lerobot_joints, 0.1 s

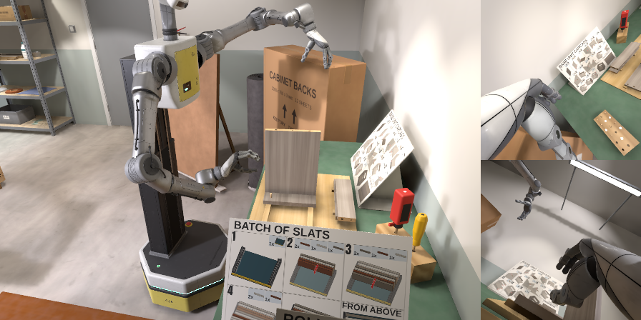R joints 10 44 -68 92 -112 -71 145, 473 -141 824, 93 30 -21, 20 6 98, 41, tips 14 22 134, 25 80 135, 6 79 135, -11 81 132. L joints 91 78 -74 111 89 -71 47, 650 292 1172, -17 0 -99, -97 17 17, 104, tips 9 10 133, 25 -112 135, 7 -113 136, -11 -114 132. Torso joints 859. Base. Camera 829 -1400 1509, -28 84 -45, 95 30 -3
{"right_j1.pos": 10.0, "right_j2.pos": 44.3, "right_j3.pos": -68.3, "right_j4.pos": 91.6, "right_j5.pos": -111.8, "right_j6.pos": -70.9, "right_j7.pos": 145.3, "right_grip.pos": 40, "right_thumb_x.pos": 13.8, "right_thumb_y.pos": 21.9, "right_thumb_z.pos": 134.4, "right_index_x.pos": 24.7, "right_index_y.pos": 79.5, "right_index_z.pos": 135.3, "right_middle_x.pos": 6.3, "right_middle_y.pos": 79.4, "right_middle_z.pos": 135.1, "right_ring_x.pos": -11.3, "right_ring_y.pos": 80.8, "right_ring_z.pos": 131.6, "left_j1.pos": 91.5, "left_j2.pos": 77.5, "left_j3.pos": -74.1, "left_j4.pos": 110.7, "left_j5.pos": 89.2, "left_j6.pos": -71.4, "left_j7.pos": 46.6, "left_grip.pos": 100, "left_thumb_x.pos": 8.7, "left_thumb_y.pos": 10.2, "left_thumb_z.pos": 132.9, "left_index_x.pos": 25.1, "left_index_y.pos": -112.0, "left_index_z.pos": 135.0, "left_middle_x.pos": 6.8, "left_middle_y.pos": -112.9, "left_middle_z.pos": 135.6, "left_ring_x.pos": -11.5, "left_ring_y.pos": -113.5, "left_ring_z.pos": 131.8, "t1.pos": 858.9, "forward.pos": 0.0, "left.pos": 0.0, "turn_left.pos": 0.0}

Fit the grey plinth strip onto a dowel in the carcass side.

{"right_j1.pos": 9.9, "right_j2.pos": 44.4, "right_j3.pos": -68.3, "right_j4.pos": 91.6, "right_j5.pos": -111.8, "right_j6.pos": -71.0, "right_j7.pos": 145.3, "right_grip.pos": 40, "right_thumb_x.pos": 14.3, "right_thumb_y.pos": 22.2, "right_thumb_z.pos": 133.6, "right_index_x.pos": 24.7, "right_index_y.pos": 79.7, "right_index_z.pos": 135.3, "right_middle_x.pos": 6.0, "right_middle_y.pos": 80.0, "right_middle_z.pos": 135.1, "right_ring_x.pos": -11.4, "right_ring_y.pos": 80.8, "right_ring_z.pos": 131.6, "left_j1.pos": 91.5, "left_j2.pos": 77.6, "left_j3.pos": -74.0, "left_j4.pos": 110.9, "left_j5.pos": 89.2, "left_j6.pos": -71.5, "left_j7.pos": 46.7, "left_grip.pos": 100, "left_thumb_x.pos": 9.1, "left_thumb_y.pos": 10.4, "left_thumb_z.pos": 132.9, "left_index_x.pos": 24.3, "left_index_y.pos": -111.9, "left_index_z.pos": 134.8, "left_middle_x.pos": 6.8, "left_middle_y.pos": -113.1, "left_middle_z.pos": 135.6, "left_ring_x.pos": -11.4, "left_ring_y.pos": -113.7, "left_ring_z.pos": 131.8, "t1.pos": 858.9, "forward.pos": 10.9, "left.pos": -57.4, "turn_left.pos": -2.4}
